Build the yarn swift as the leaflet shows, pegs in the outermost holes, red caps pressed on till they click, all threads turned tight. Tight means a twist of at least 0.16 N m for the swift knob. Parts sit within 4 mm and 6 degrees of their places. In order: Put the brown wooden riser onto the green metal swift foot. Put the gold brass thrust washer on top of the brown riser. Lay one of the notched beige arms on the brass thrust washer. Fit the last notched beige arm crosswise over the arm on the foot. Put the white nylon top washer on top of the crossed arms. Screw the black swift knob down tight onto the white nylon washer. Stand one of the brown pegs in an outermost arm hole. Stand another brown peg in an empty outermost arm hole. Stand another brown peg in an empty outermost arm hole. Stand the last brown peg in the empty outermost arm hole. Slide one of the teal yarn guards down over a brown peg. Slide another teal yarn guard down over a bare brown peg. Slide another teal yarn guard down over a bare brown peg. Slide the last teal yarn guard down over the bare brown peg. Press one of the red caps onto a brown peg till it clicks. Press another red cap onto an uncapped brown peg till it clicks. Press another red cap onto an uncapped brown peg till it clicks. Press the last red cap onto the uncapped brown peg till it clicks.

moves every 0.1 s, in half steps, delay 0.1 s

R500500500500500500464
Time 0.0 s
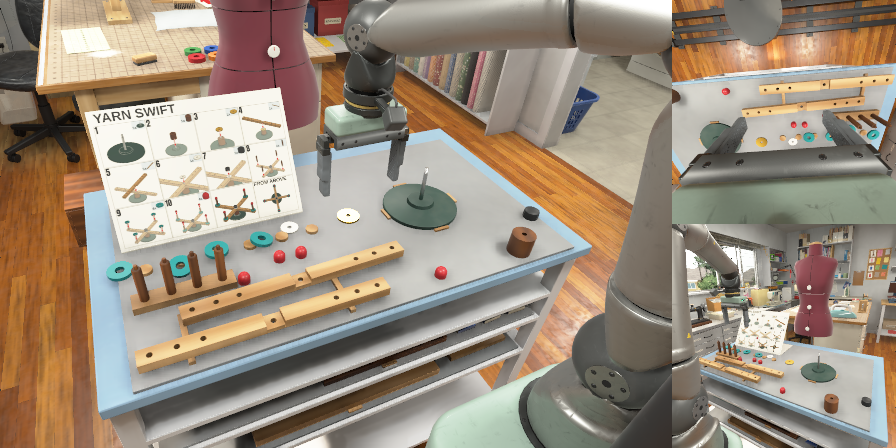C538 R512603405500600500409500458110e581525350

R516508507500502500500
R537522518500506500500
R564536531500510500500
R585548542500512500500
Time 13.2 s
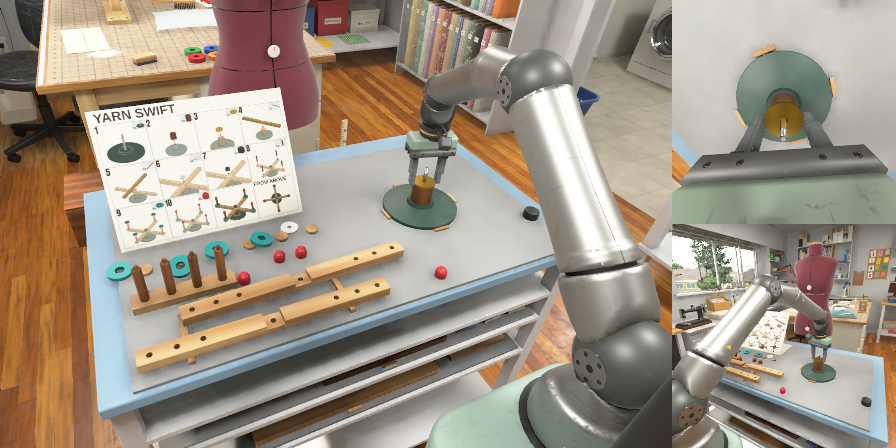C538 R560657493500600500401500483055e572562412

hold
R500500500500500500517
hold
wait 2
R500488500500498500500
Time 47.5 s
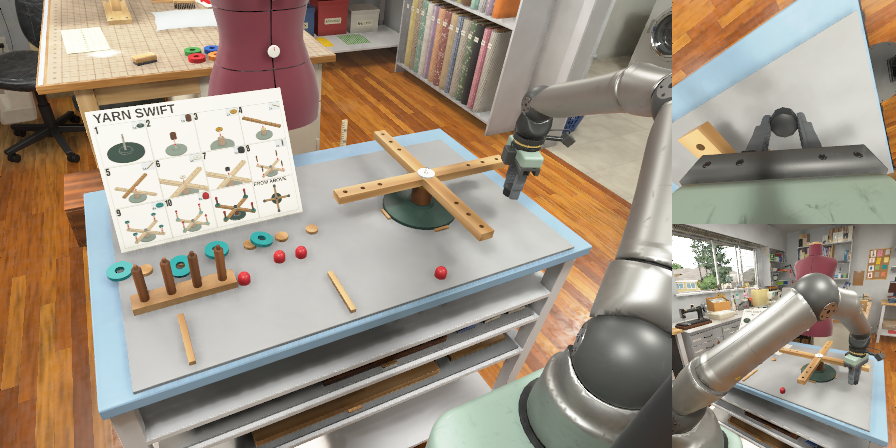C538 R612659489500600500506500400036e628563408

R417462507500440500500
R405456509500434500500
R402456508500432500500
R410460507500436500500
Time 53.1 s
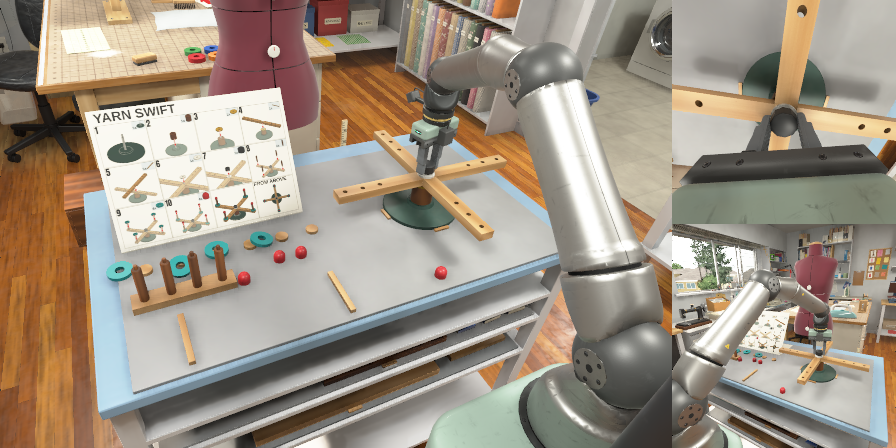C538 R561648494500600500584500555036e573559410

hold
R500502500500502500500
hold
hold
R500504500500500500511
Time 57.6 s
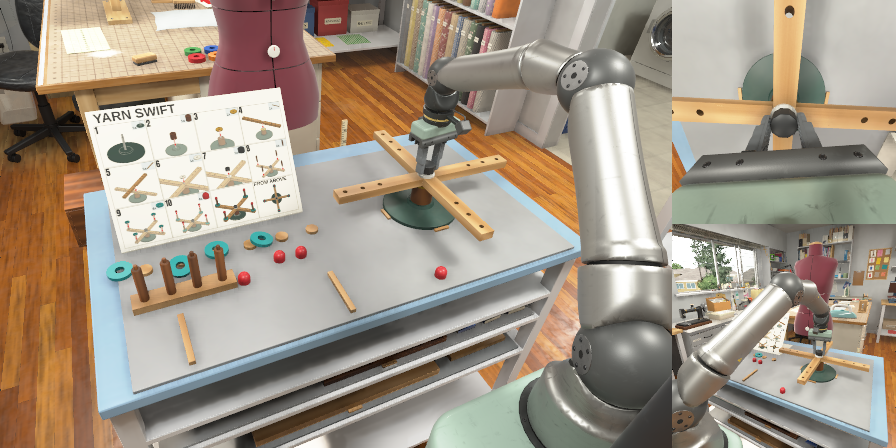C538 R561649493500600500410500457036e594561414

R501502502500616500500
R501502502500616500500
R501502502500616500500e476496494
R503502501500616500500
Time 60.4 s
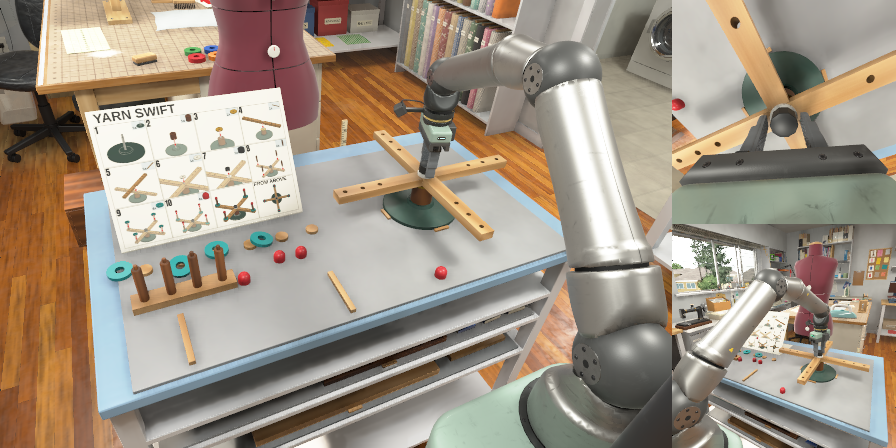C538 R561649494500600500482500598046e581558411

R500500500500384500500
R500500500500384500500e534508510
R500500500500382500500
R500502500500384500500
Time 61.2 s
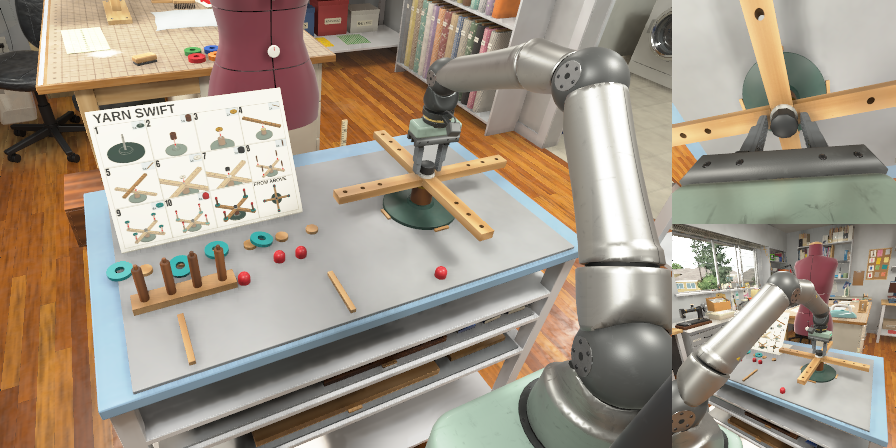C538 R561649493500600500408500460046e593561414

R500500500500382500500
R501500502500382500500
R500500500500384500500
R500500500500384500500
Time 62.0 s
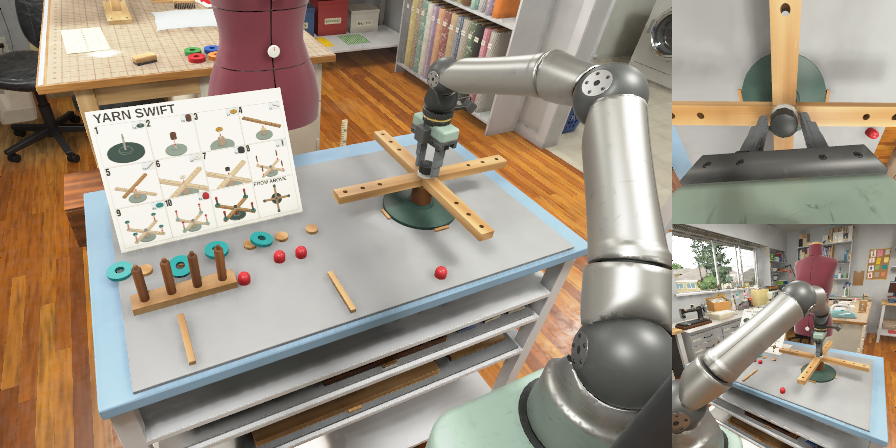C538 R560649494500600500558500418037e605568418

hold
R500500500500508500500
R500500500500550500500
R500500500500596500500
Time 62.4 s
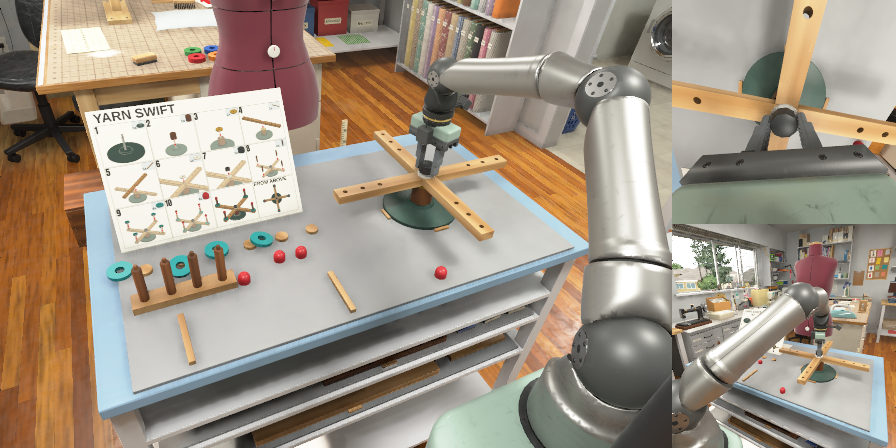C538 R560649494500600500564500423037e606568418

R502500499500614500500
R502500499500616500500
R502500499500618500500e478488494
R502500499500618500500
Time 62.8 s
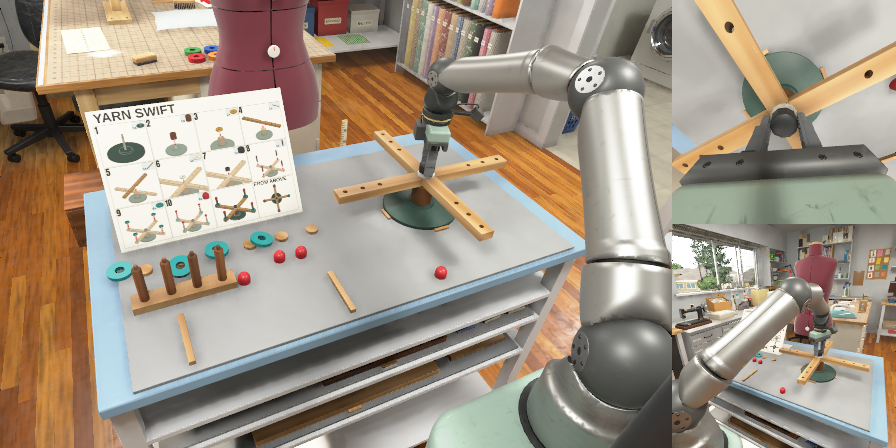C538 R560649494500600500478500403037e599564416

R502500499500616500500
R502500499500616500500
R502500499500618500500
R502502499500618500500
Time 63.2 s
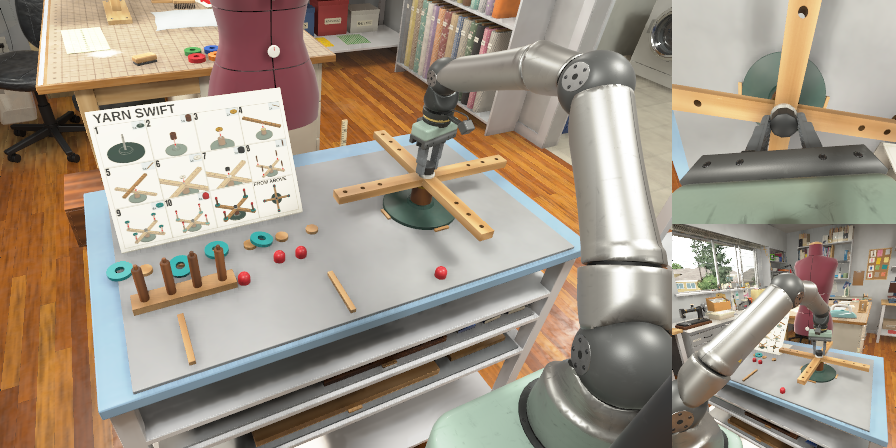C538 R560649494500600500415500447037e594562414

R502502499500616500500e476492494
R502502499500616500500
R502502499500618500500
R502502499500616500500
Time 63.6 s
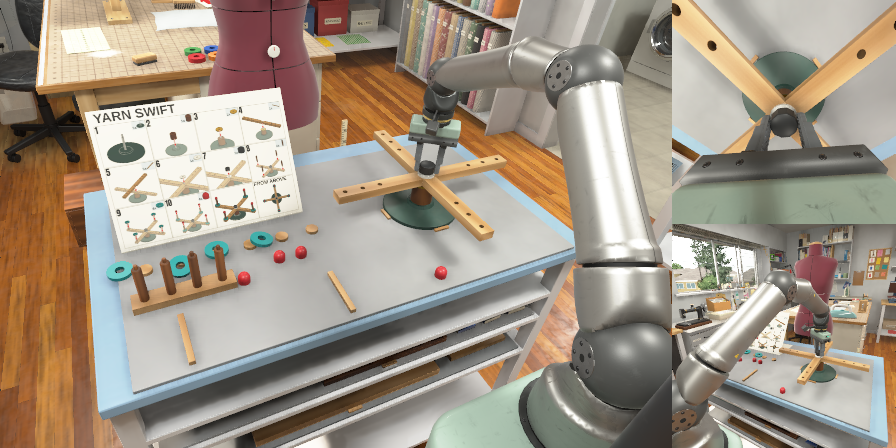C538 R560649494500600500406500534037e588560413

R502502499500616500500
R502502499500618500500
R502502499500616500500e476498494
R502502499500616500500
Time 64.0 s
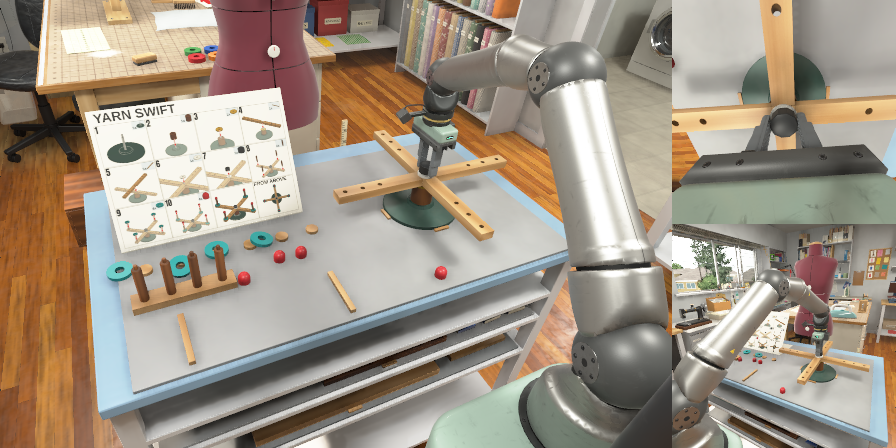C538 R560649494500600500468500595037e581559411

R502502499500618500500
R502502499500618500500
R502502499500616500500
R502500499500608500500
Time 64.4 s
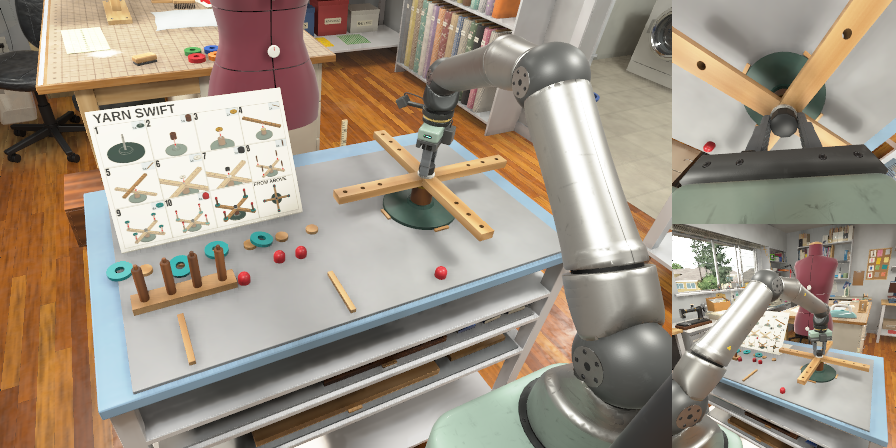C538 R560649494500600500555500584037e575559410

R502500499500568500500
hold
hold
hold
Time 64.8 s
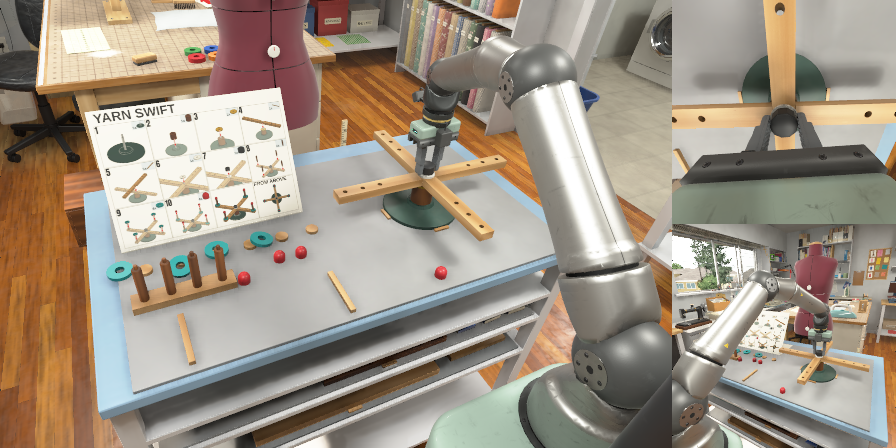C538 R560649494500600500589500545037e571559409

R502500499500500500510
hold
hold
hold
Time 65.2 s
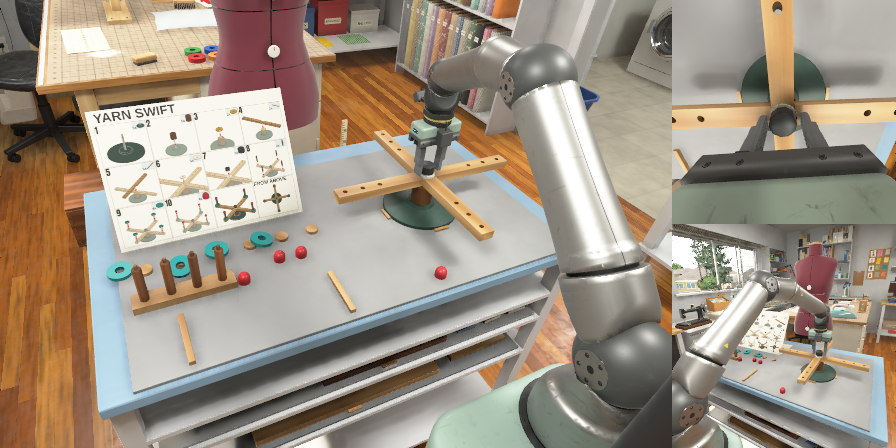C538 R561649493500600500589500545047e571559409

R498500501500472500500
R498502501500424500500e524498506
R500500500500392500500
R502500499500384500500
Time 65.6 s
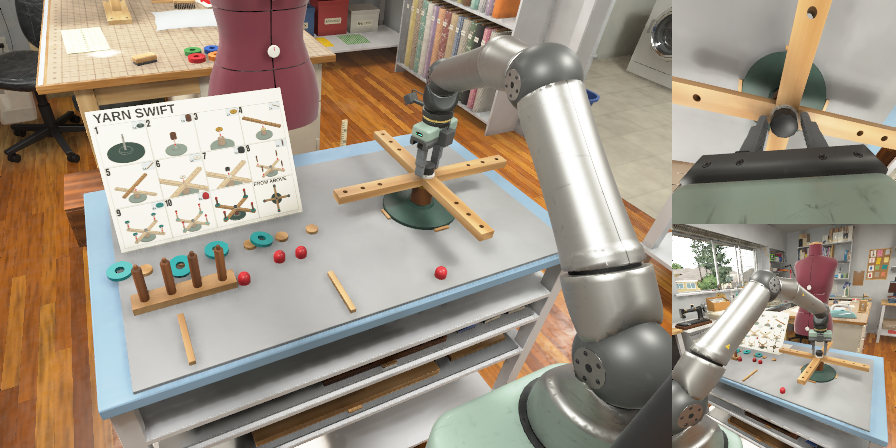C538 R561649494500600500566500575047e573559410

R500500500500384500500
R500500500500384500500
R500500500500384500500
R500500500500384500500e535504508
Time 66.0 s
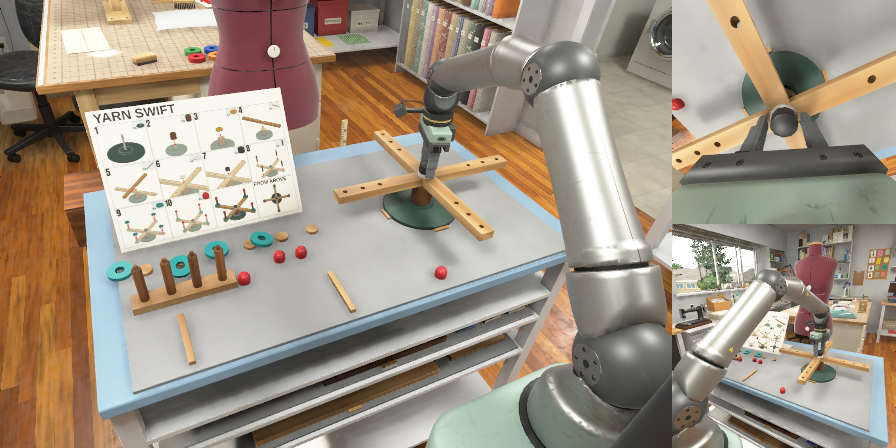C538 R561649493500600500482500598047e579558411

R500500500500384500500
R500500500500384500500
R498500501500384500500
R500500500500384500500
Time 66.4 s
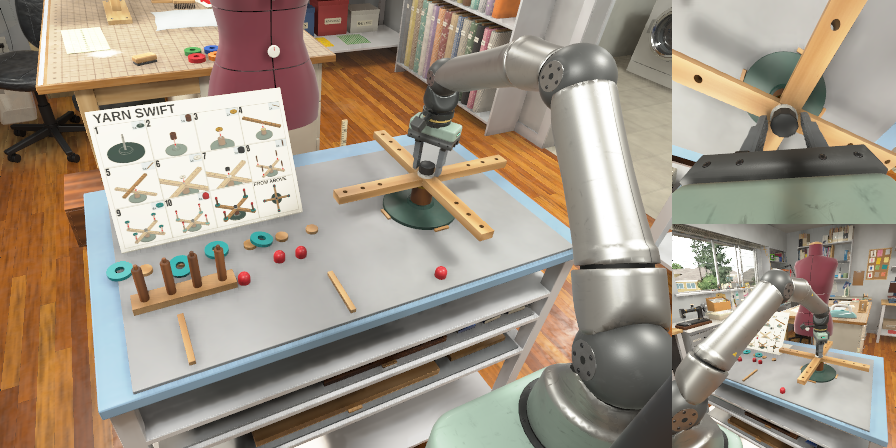C538 R560649494500600501412500547047e586559412

R500500500500382500500
R500502500500382500500e532512511
R500502500499384498500
R502500499500384500500
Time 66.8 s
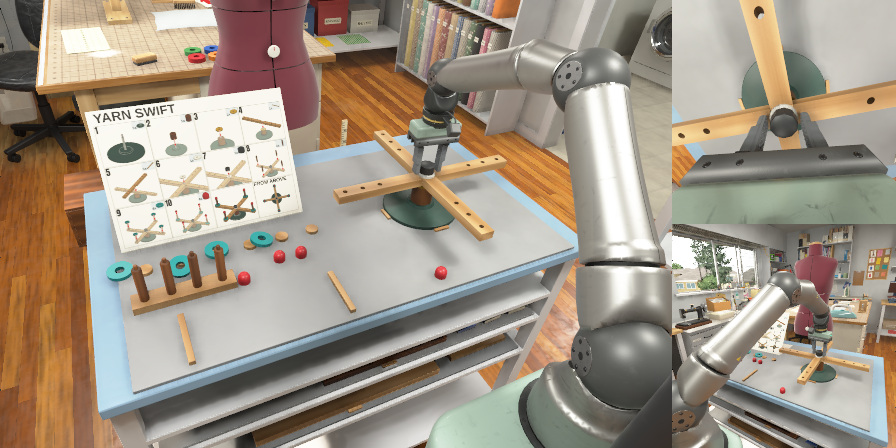C538 R561649494500600500413500450047e594562414

R500500500500384500500
R500500500500384500500
R498500501500384500500e530518512
R500500500500384500500
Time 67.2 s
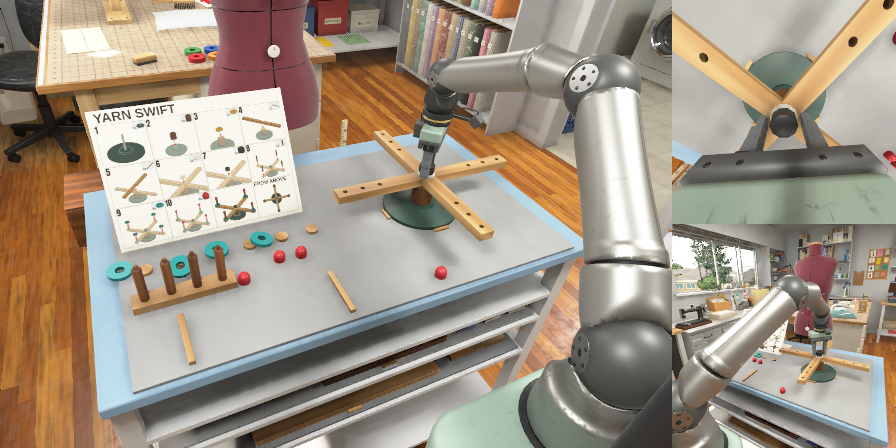C538 R560649494500600500485500401047e600565416

R502500499500384500500
R500500500500384500500
R500500500500410500460
R500500500500458500460
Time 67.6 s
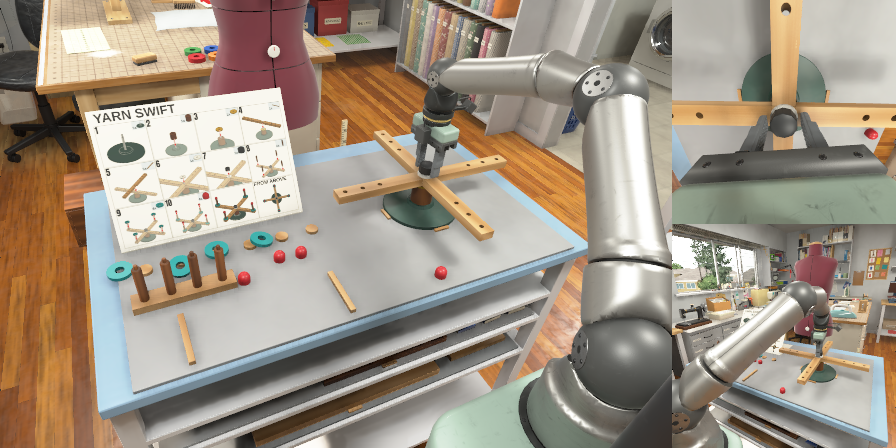C538 R561649494500600500557500418047e604567418

R500500500500490500460
R499500498500500500490
R499500498500528500490
R499500498500576500490e490490495
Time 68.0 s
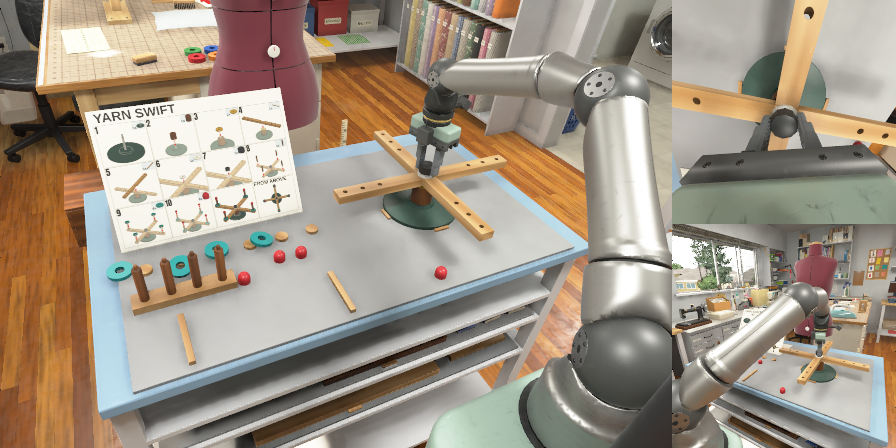C538 R561649494500600500563500422036e605568418

R499500498500606500500
R499500498500616500500
R500500500500618500500
R500500500500618500500
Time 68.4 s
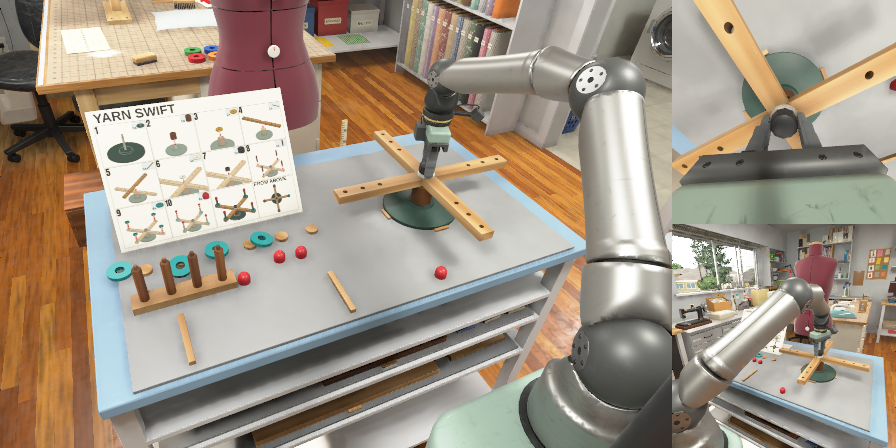C538 R561649494499600500477500403036e600564416

R500500500500616500500e476488492
R500500500500616500500
R500500500500618500500
R500500500500618500500
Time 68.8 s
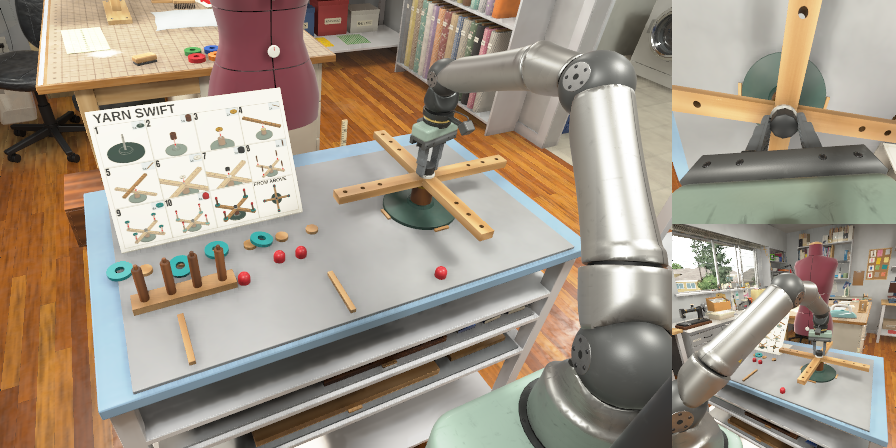C538 R561649493500600500410500457036e594561414

R501500502500616500500
R501500502500616500500e476494494
R501500502500616500500
R501500502500616500500
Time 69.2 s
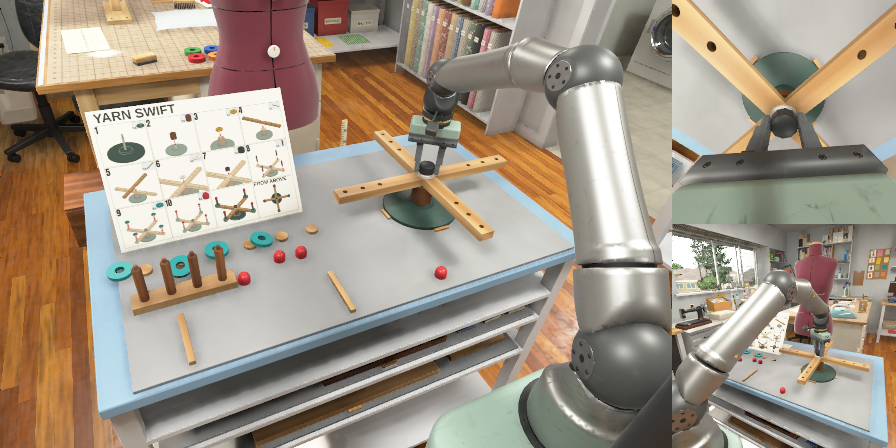C538 R560649493500600500406500534036e589560413

R503500501500618500500
R503500501500618500500
R503500501500616500500
R503500501500616500500e477498496
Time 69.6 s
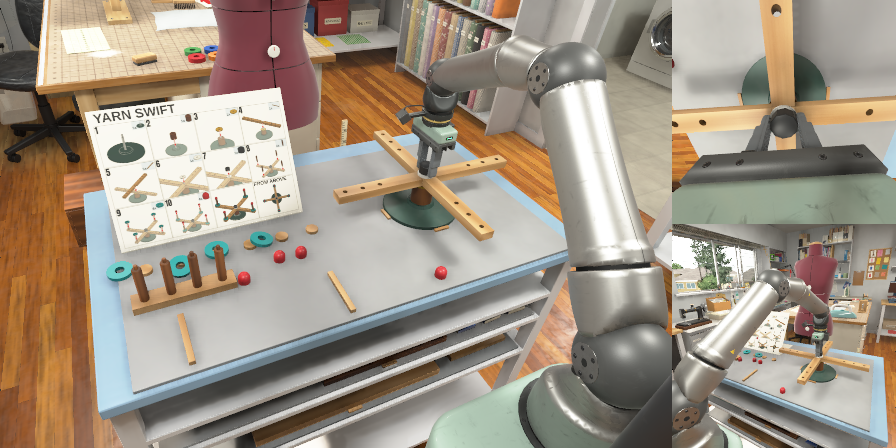C538 R560649494500600500468500595036e582559411

R502500499500616500500
R502500499500618500500
R502500499500618500500
R502500499500616500500
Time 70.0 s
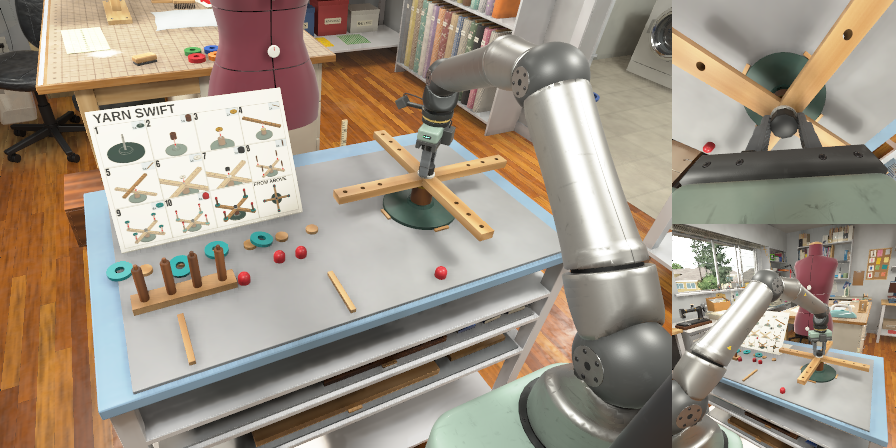C538 R560649494500600500555500584036e576559410

R502500499500588500500
R502500499500542500500
hold
hold
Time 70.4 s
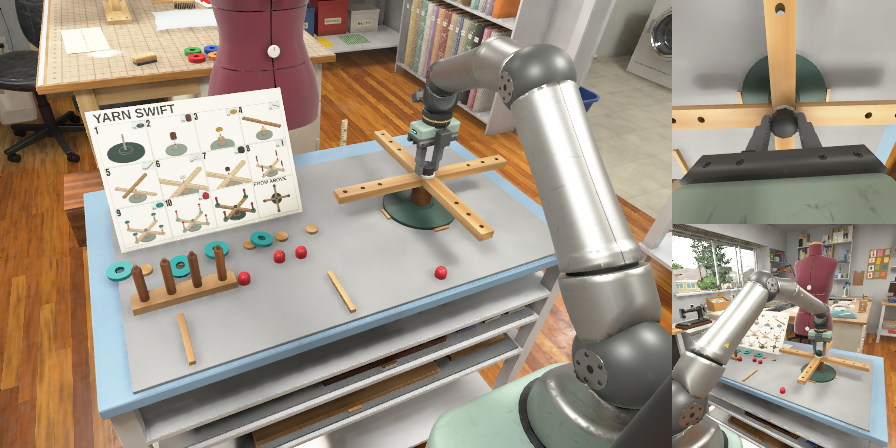C538 R560649494500600500589500545036e571559409

R501500497500500500511
hold
R502500499500498500500
hold
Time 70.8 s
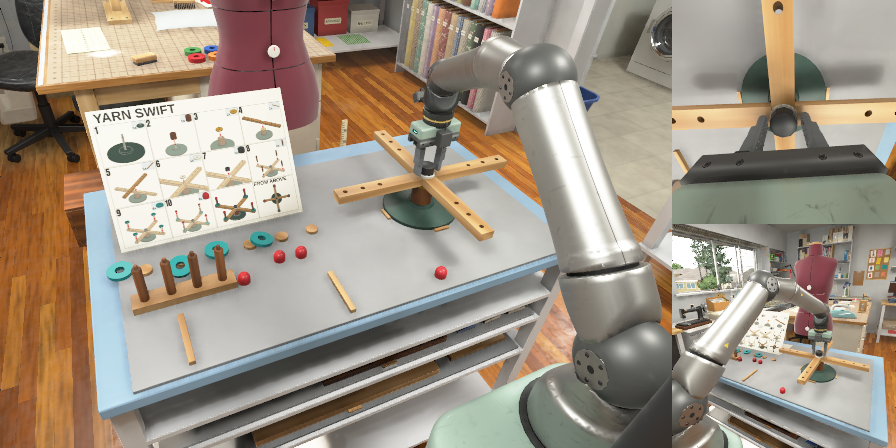C538 R561649494500600500589500545047e571559409

R498500501500490500500
R497500499500450500500
R500500500500406500500e530498505
R503500501500386500500
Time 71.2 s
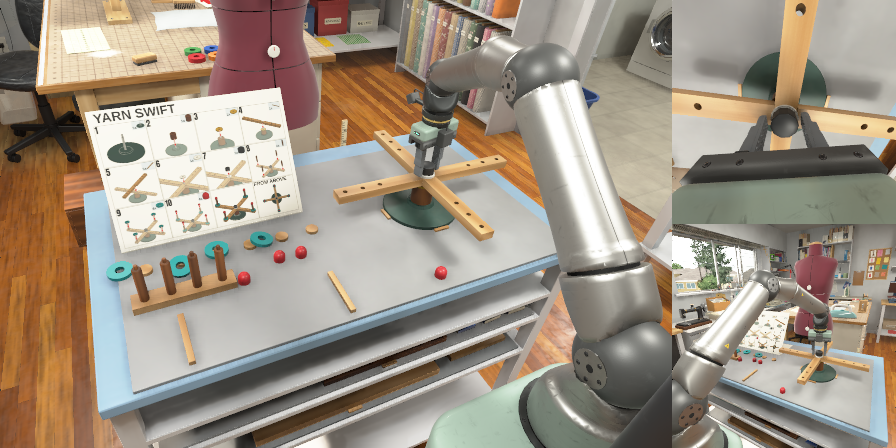C538 R560649493500600500574500567047e572559410

R500500500500384500500
R499500498500384500500
R500500500500384500500
R501500502500384500500
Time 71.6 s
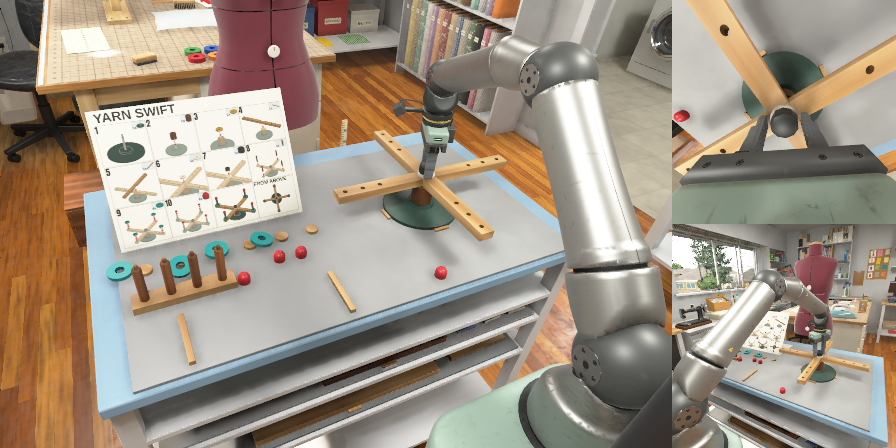C538 R561649493500600500493500600047e579559411

R500500500500384500500e534504510
R500500500498384501500
R502500499500382500500
R500500500500382500500
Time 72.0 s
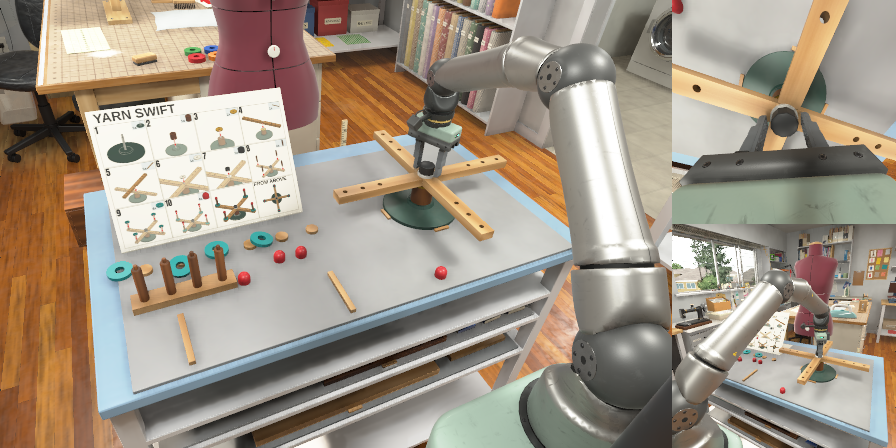C538 R561649494500600500418500557047e586559412

R500500500500384500500
R500502500500384500500
R499500498500384500500e532510509
R500500500500384500500
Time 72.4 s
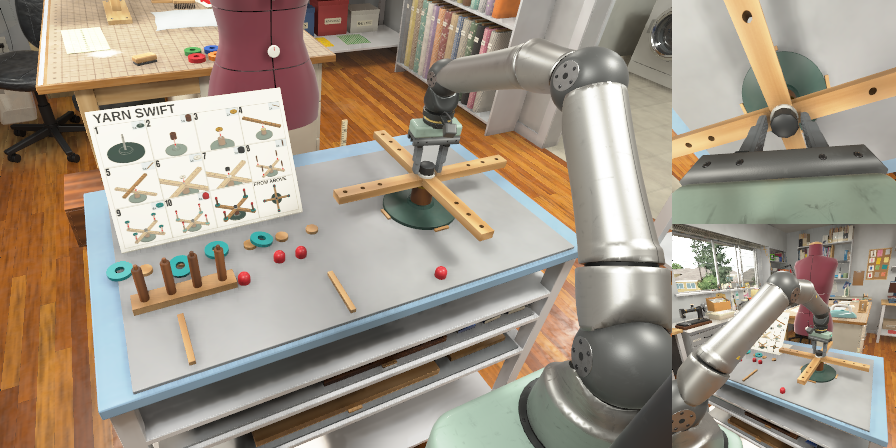C538 R561649494500600500404500471047e592561414

R501502502500384500500
R497500499500384500500
R499498498500384500500
R500500500500384500500e530518510
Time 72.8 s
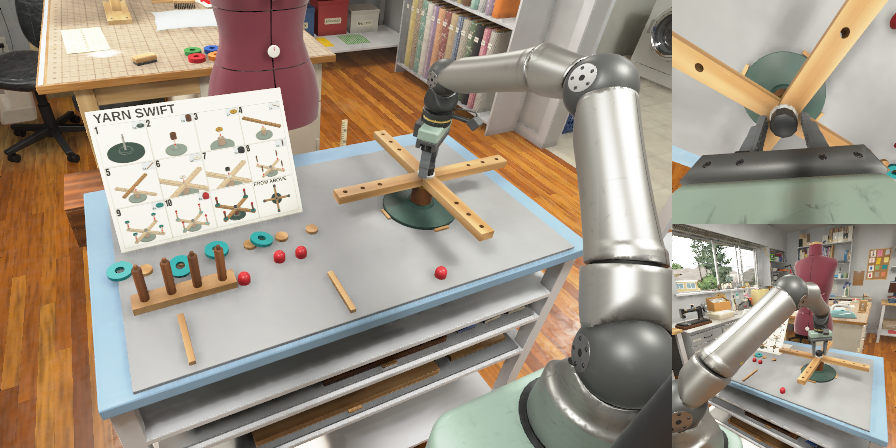C538 R560649493500600500463500407047e598563416

R501502502500384500500
R500500500500384500500
R500500500500392500483
R500500500500434500500
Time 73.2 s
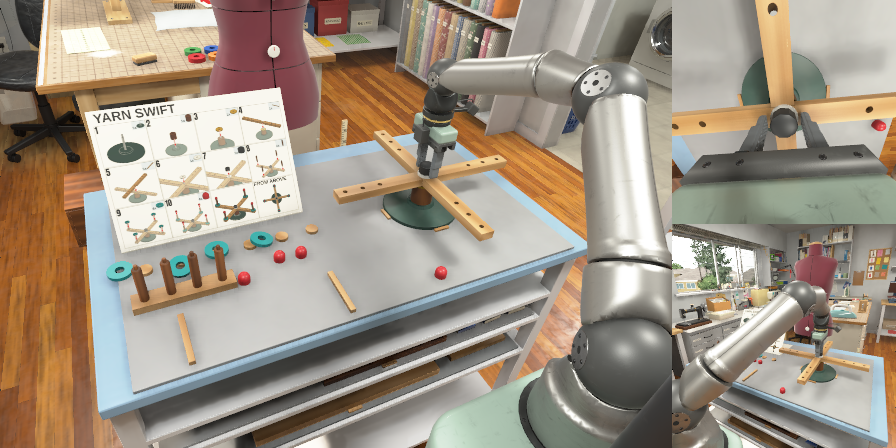C538 R560649493500600500549500413047e604567418

R500500500500478500500
hold
R500500500500508500500
R500500500500550500500e497494497
